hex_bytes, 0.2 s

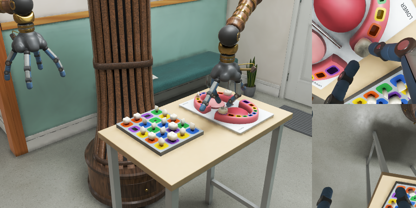R -504 457 1247, 0 100 0, 99 0 13, 195, tips 0 -110 179, 109 0 179, 0 109 179, -109 0 179. L 280 590 1248, 0 100 0, 68 0 -73, 29, tips 0 24 179, 146 0 158, 0 -25 179, -145 0 158. Base. Camera 689, -1 43 90, 100 2 0

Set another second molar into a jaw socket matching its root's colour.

800800800800800800000800800800800800800800800800800800800800800800800800800F5B8007A8802800800800800857806800800800800800800
